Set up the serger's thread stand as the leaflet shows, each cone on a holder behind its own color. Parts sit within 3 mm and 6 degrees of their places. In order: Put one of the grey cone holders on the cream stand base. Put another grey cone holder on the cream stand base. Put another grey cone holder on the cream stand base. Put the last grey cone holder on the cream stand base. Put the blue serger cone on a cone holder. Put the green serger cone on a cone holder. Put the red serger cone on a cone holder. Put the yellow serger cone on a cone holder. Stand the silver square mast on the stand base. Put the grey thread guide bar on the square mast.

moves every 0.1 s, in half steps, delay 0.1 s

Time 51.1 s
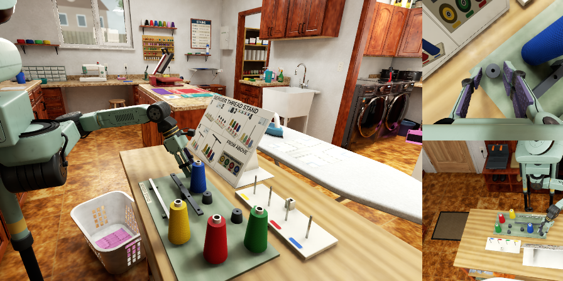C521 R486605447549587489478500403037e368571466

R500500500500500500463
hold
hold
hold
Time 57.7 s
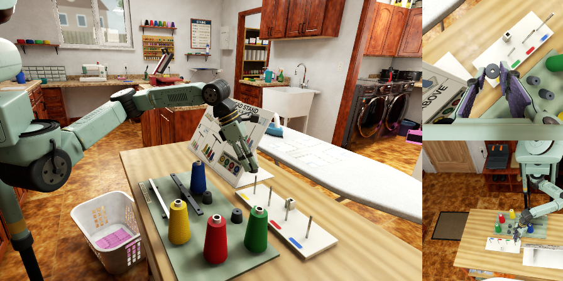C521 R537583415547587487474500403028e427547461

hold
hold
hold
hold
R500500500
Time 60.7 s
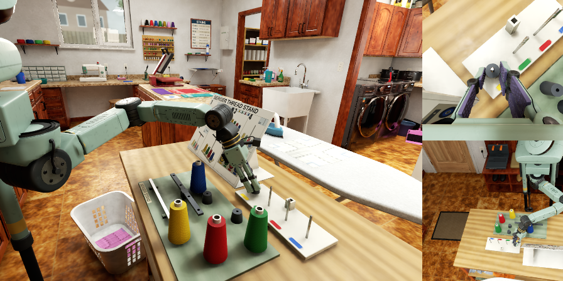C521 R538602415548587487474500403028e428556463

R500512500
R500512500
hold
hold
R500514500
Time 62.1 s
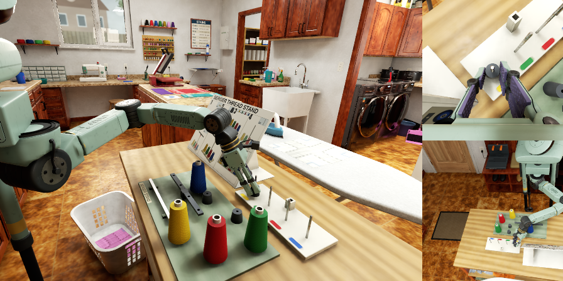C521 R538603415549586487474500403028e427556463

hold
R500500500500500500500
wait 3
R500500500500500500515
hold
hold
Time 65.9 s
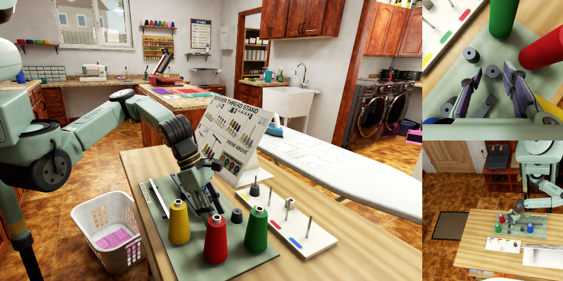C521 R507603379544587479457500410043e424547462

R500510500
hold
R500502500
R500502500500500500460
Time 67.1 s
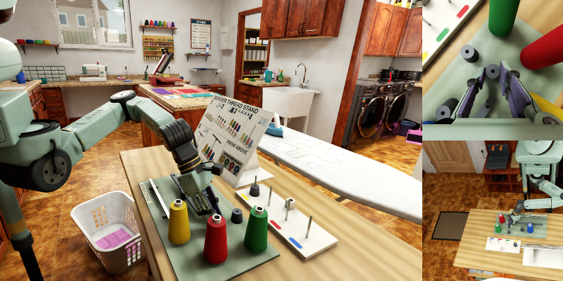C521 R507605378544587479457500410028e424549462

hold
R500482500
R501462502
R511444507
R525436513
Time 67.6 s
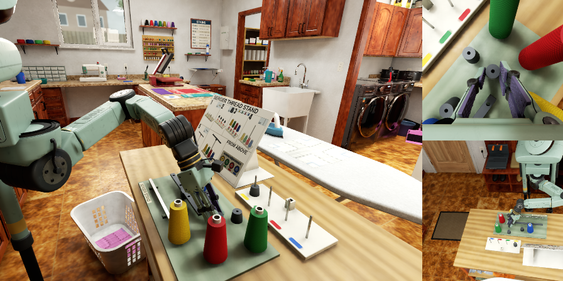C521 R507601379544587479457500410028e424547462

R547434522
R567436527
R583444529500502500500
R593454521
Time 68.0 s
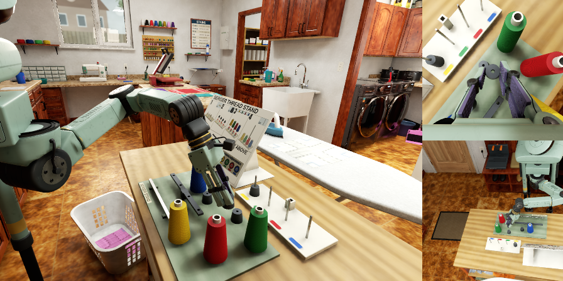C521 R518586383544587479457500410028e428543459

R600470511
R602482497502500499500
R602492481
R598500467502502499500
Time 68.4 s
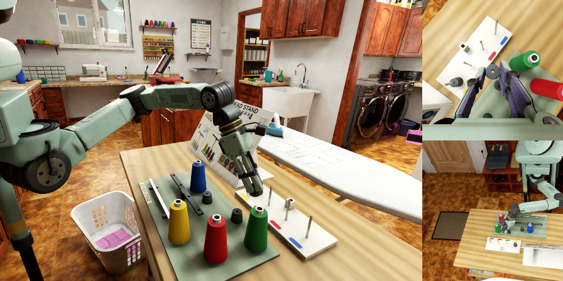C521 R535581385543588478456499410028e439542454

R591506451
R584508439
R572510436500500497500
R556512441
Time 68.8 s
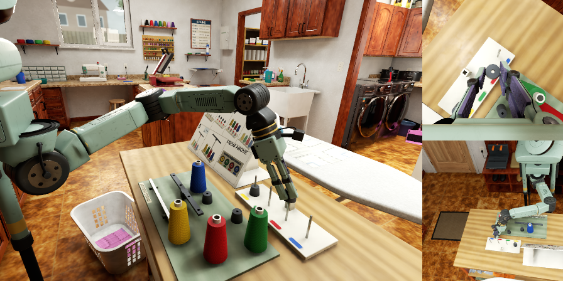C521 R555581377542588478455499411028e456543441

R535510460
R515508481
R504504495
hold
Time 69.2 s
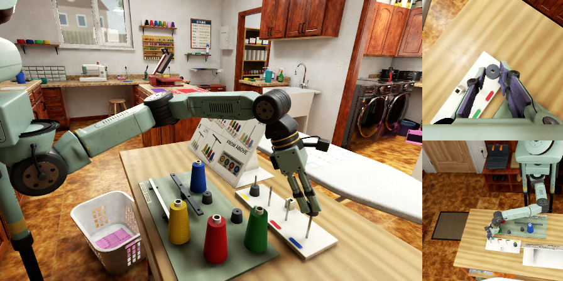C521 R563583368543588478455500411028e464544433

hold
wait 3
R502502499
R504506499
R504510499
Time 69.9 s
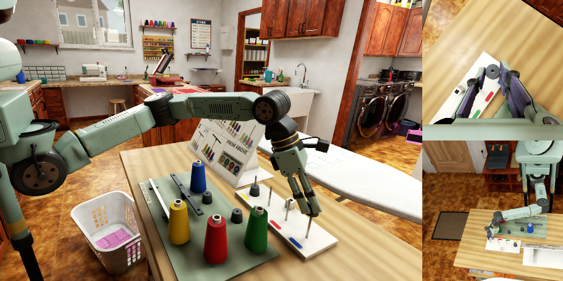C521 R563584368543588478455500411028e464544433

R503512498
R502512499
R500510500
R500510500
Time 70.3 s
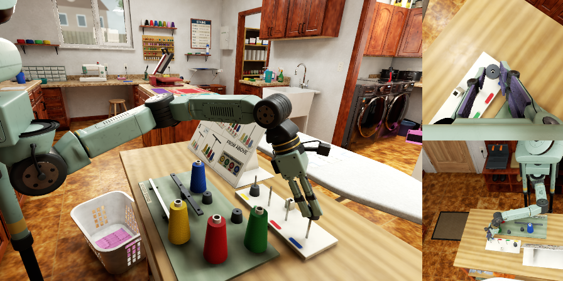C521 R564586368543588478455500411028e464545433

R500512500
R500510500
hold
hold
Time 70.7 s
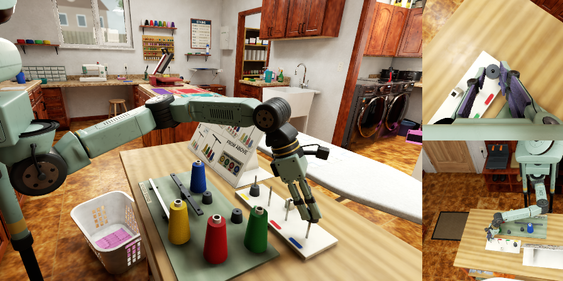C521 R564588368543588478455500411028e464546433

hold
R500514500
R500530500
R500546500
R500548500
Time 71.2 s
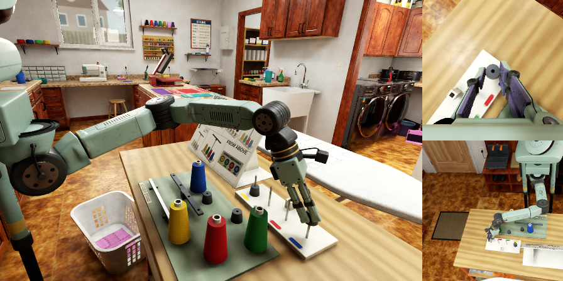C521 R564591368543588478455500411028e464547433

R500544500
R500538500
R500528500
R500522500
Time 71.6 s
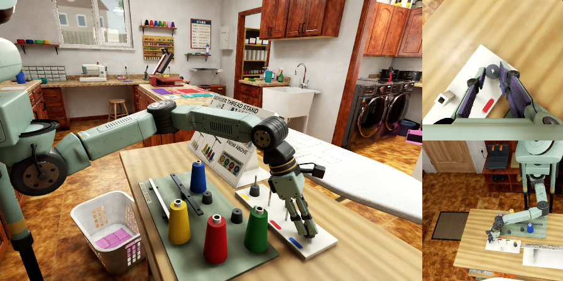C521 R563601368543588478455500411028e465552435

R500514500
R500508500
hold
hold
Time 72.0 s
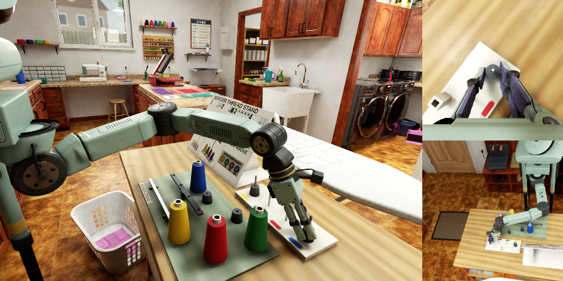C521 R564603368543588478455500411028e465553435

R500504500498500501515
hold
R500502500500500500500
hold
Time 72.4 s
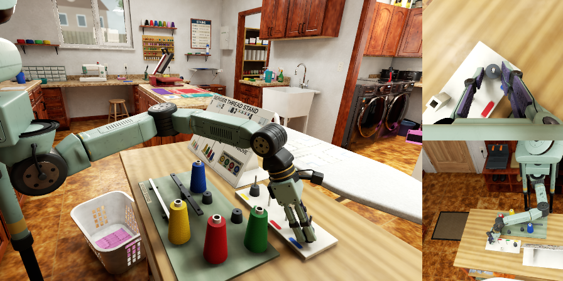C521 R564604368543588478455499411043e465553435

hold
hold
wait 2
R500480500
R501460502
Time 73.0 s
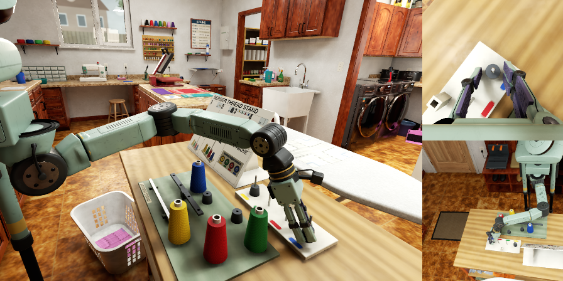C521 R563602368543588478455500411044e464553435

R497444510
R492438522
R480434543
R467434561
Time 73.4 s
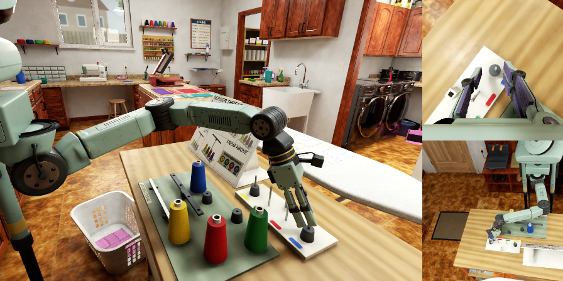C521 R562590372543588478455500411044e461547437

R451444574500498500500
R438458574e434490559
R424476562500498500500
R410494547
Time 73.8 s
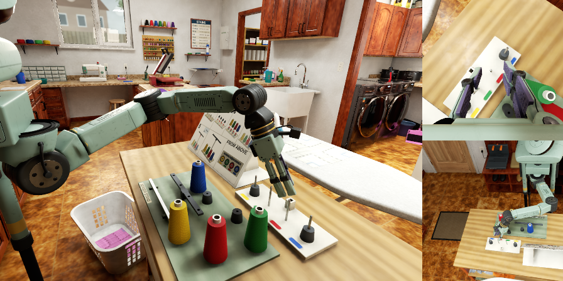C521 R549581386544587479456500410043e448544448

R400512525500498500500
R398528506
R405546488498500501500
R417556478498500501500
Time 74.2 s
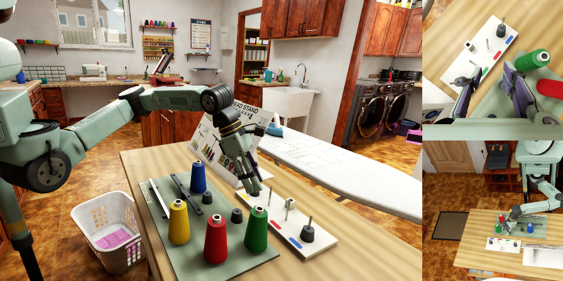C521 R529585389545587479457500410043e432544458

R438556480
R465544487498500501500
R485532494
R496518498
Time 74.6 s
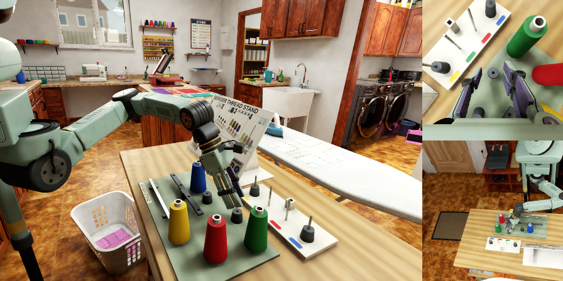C521 R520594386545587479458500409044e427547461

R499508498
hold
R500500500
hold
R500500500
R500508500
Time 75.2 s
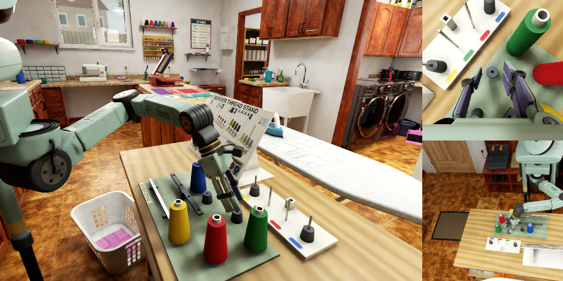C521 R520596385545587478457500410044e427548461

R502518499
R502528499
R503532500
R500530500
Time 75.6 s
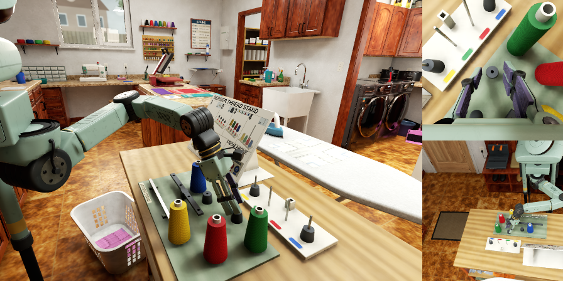C521 R520600385545587479457500410043e428550461

R500526500
R500520500
R500512500
R500506500
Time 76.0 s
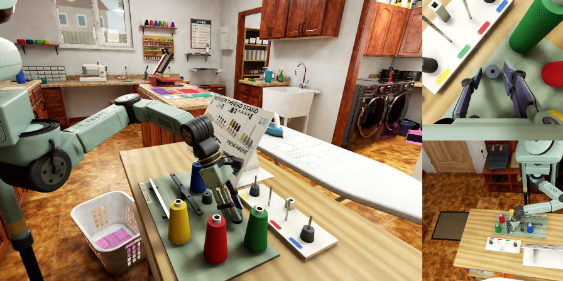C521 R521605385545587478457499410044e428552462

hold
hold
R500500500500500500460
R500500500500500500460
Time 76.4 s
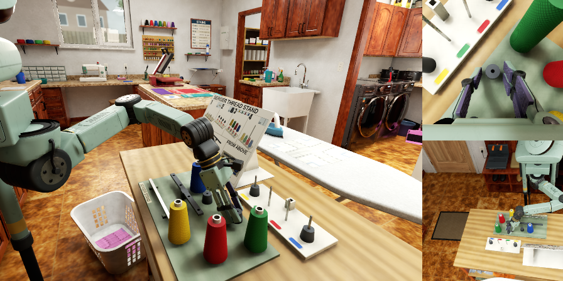C521 R521605385545587478457500410043e428552462

R500500500500500500460
R500498500500500500461
hold
R500500500
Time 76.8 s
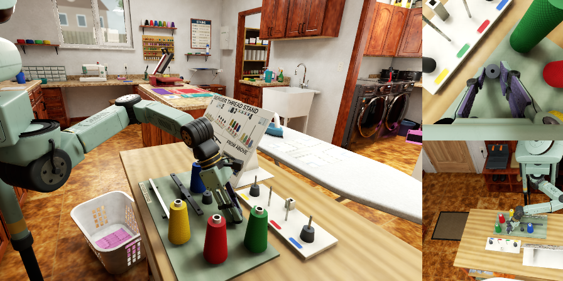C521 R521605385545587478457500410029e428552462

hold
hold
hold
hold
R500482500
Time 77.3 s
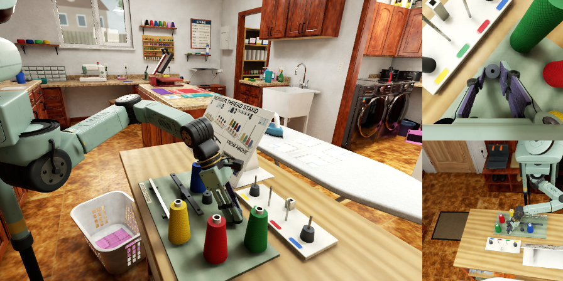C521 R521605385545587478457500410029e428552462

R502462499
R514442499
R532436498
R559432497
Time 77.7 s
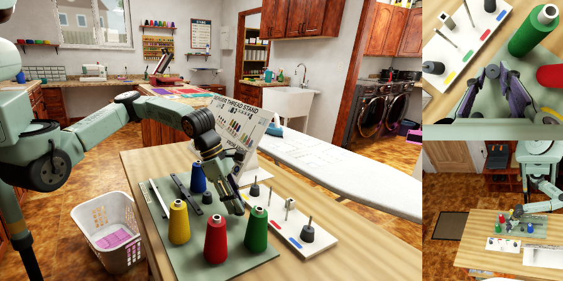C521 R524595385545587478457500410029e430547460

R580436496500502500500
R596448493
R603462493500502500500
R600480495502502499500
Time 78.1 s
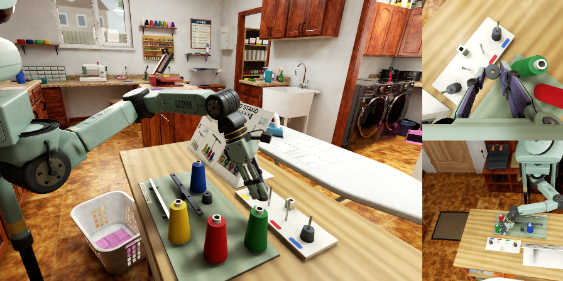C521 R542584384543587477456499410029e444544451

R585496495500502497500
R554504498
R526506500
R508504501
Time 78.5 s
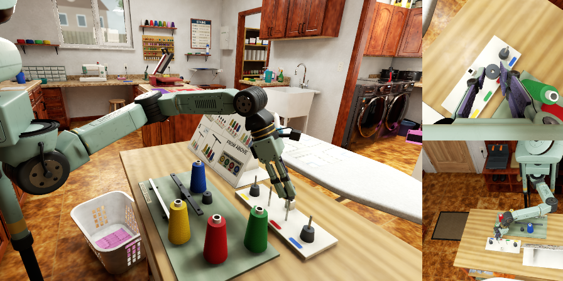C521 R554583384544587477455499411029e452546445

hold
hold
hold
hold
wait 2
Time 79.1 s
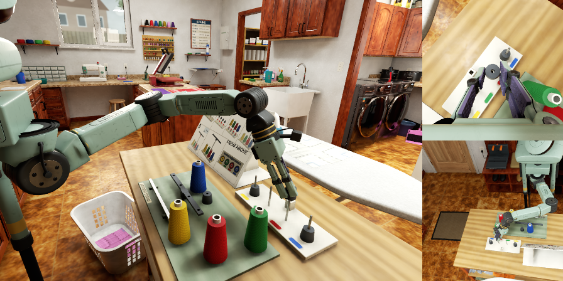C521 R555584384544587477455499411029e452546445

R501502502
R501506502
R503510500
R502512499
R500512500
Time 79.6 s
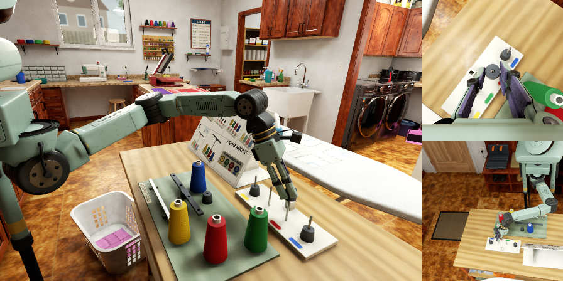C521 R555585384544587477455499411029e453547445

R500512500
R500510500
R500510500
R500508500
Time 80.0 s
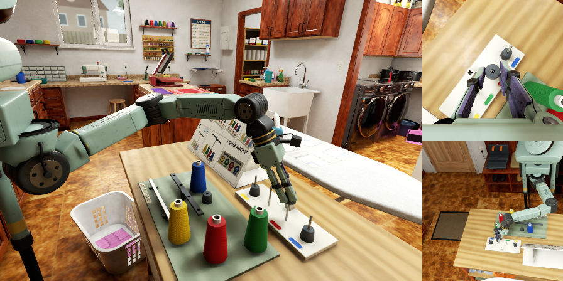C521 R555588384544587477455499411029e453548446

hold
hold
hold
R500514500
R500530500
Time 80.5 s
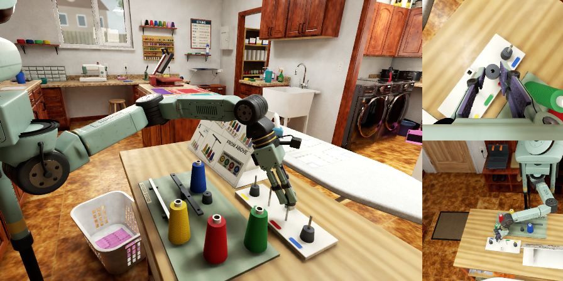C521 R555588384544587477455499411029e453548446

R500544500
R498550501
R498548501
R500540500
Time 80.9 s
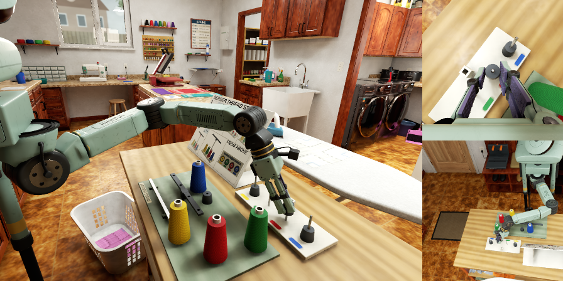C521 R555598384544587477455499411029e452552447

R500530500
R500520500
R500512500
R500508500
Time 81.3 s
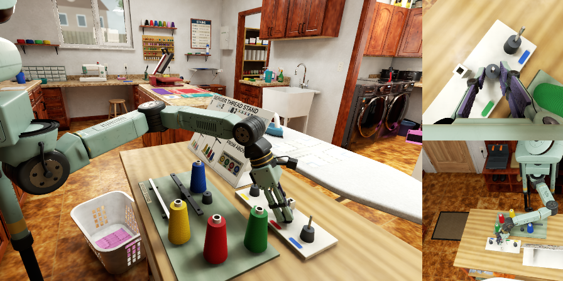C521 R555603384544587477455499411029e453555448

hold
hold
R500502500501500502515
hold
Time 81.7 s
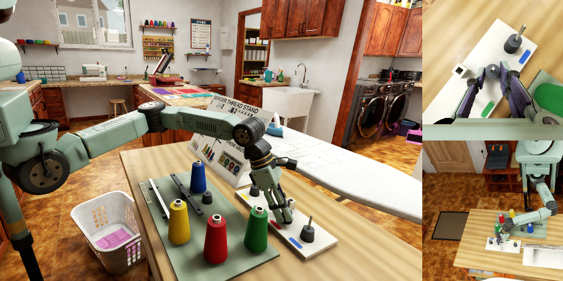C521 R555603384544587477455500411030e453555448

hold
hold
hold
hold
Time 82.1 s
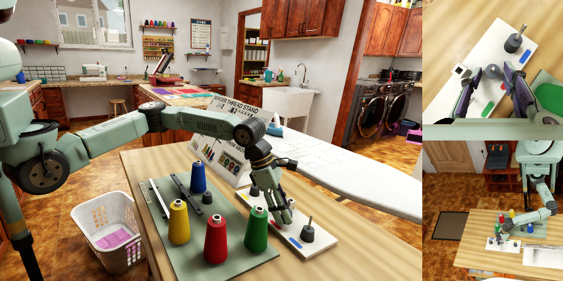C521 R555604384544587478455500411044e453555447

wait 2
R500480500
R498458501500502500500
R488440504504504502500
R475436510508508507500
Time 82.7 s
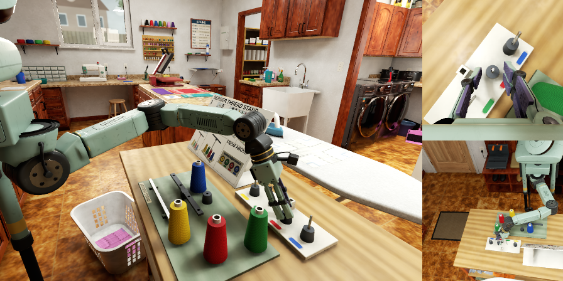C521 R554597384543588478454500411044e452551447

R452432520513516510500
R429434530518522514500
R411450539521526517500
R404466539522528518500
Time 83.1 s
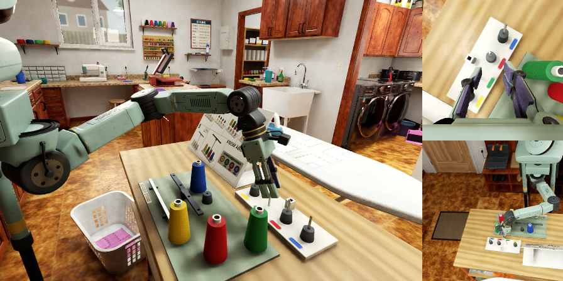C521 R541584390533593483442506419044e446542449

R401482542520528520500
R398496542519528521500
R396512543517530522500
R400524540517530522500
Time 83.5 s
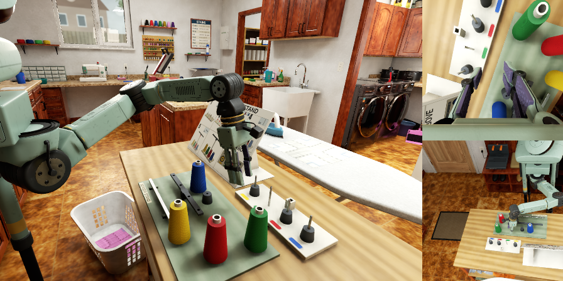C521 R520582398518598491426507433044e436538453

R404540539516530523500
R411554536514528522500
R437558526509522518500
R461554518508514514500
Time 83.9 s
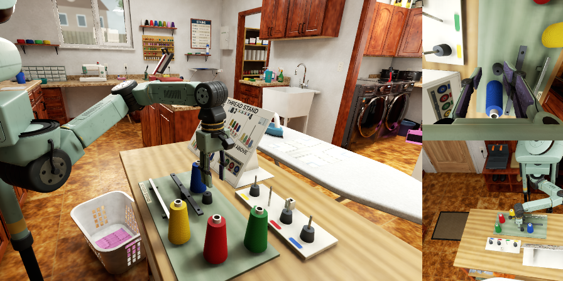C521 R503591405503600498414502449044e428540458

R483536508503508508500
R493520501
R498508501
hold
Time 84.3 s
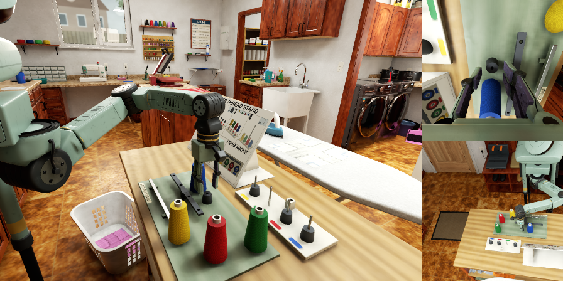C521 R501597406500600500412500452044e428542459

hold
hold
R502510499
R502520499
R502528499
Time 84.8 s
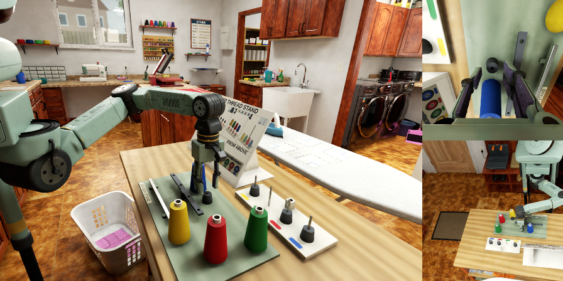C521 R501598406500600500412500452044e428543459

R500532500
R499530498
R500528500
R500518500
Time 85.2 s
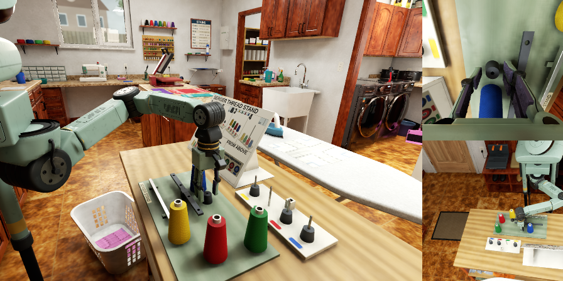C521 R501604405500600500412500452044e429546460

R500512500
hold
R500502500
R500500500500500500460
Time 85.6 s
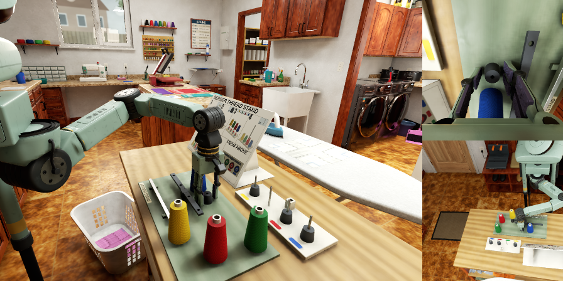C521 R501606405500600500412500452044e429546460

R500500500500500500460
R500500500500500500460
R500500500500500500462
hold
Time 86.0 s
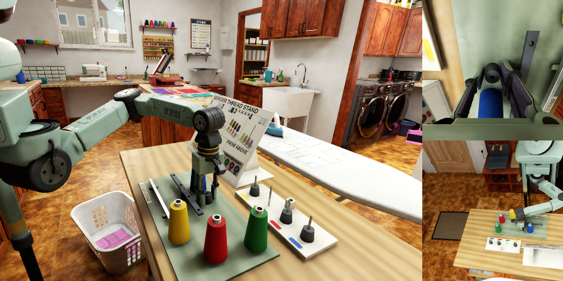C521 R501606405500600500412500452031e429546460

hold
hold
hold
hold
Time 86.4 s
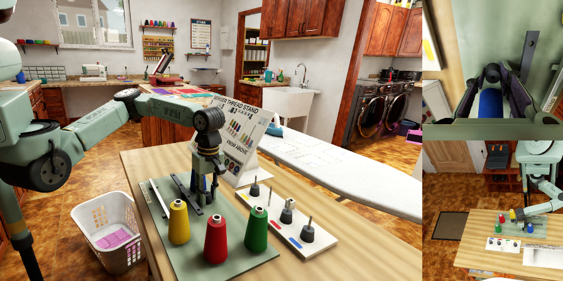C521 R501606405500600500412500452030e429546460

hold
R500482500
R503464500
R514450499
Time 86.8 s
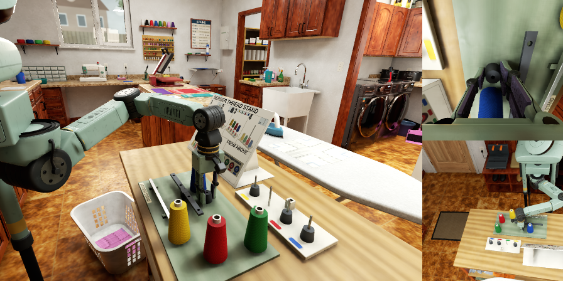C521 R501603406500600500412500452030e429545460

R529446495
R558444490
R583442486
R600448482501502502500
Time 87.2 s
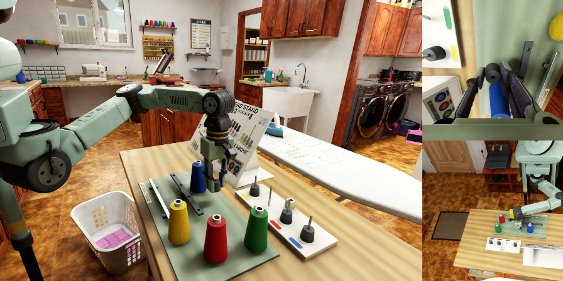C521 R512591404499600499412499452030e437540454

R609458484
R610470482502502499500
R610480482502502496500
R608492482502504496500
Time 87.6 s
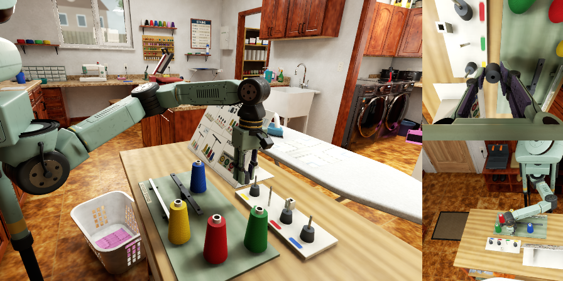C521 R534584401498600500412498453030e455539439

R596504486
R564510491
R530508497
R508504501
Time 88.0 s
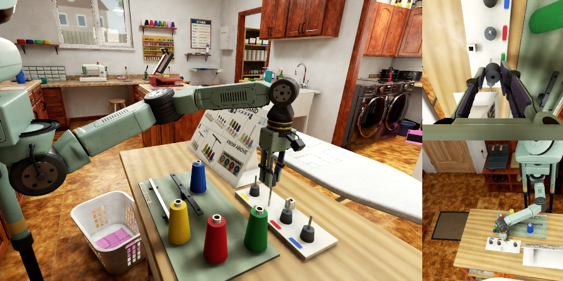C521 R548585399499600500411499454030e465541429

hold
hold
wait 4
R500502500
R502504499
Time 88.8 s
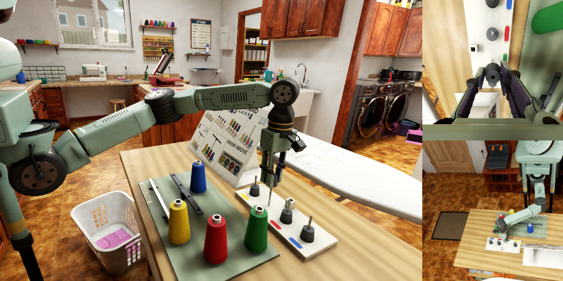C521 R548585399500600500411500454030e465541429

R503508500
R503510500
R500510500
R500510500
